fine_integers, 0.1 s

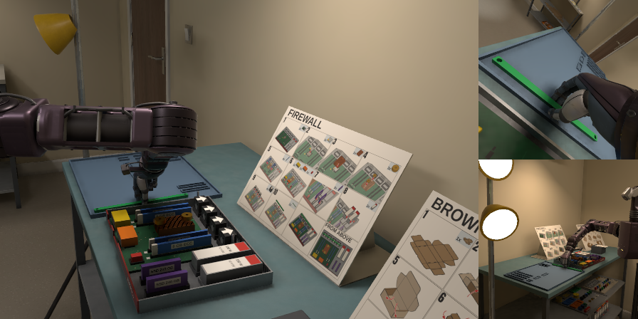R 433 -203 18, 0 0 -100, 61 79 0, 15, tips 13 26 105, 20 53 105, 6 53 105, -8 34 56, -18 33 50. Base. Camera -485 -886 554, 86 38 -34, 42 -91 4
43344,-20257,1751,10157,29722,-50,1462,1280,2600,10478,1995,5346,10511,580,5297,10531,-830,3403,5554,-1764,3261,4968,0,0,0

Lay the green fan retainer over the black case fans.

43357,-20272,1823,10158,29719,-27,0,1280,3100,10478,1995,4946,10511,480,4797,10531,-842,3417,5528,-1820,3267,4983,4,1,1
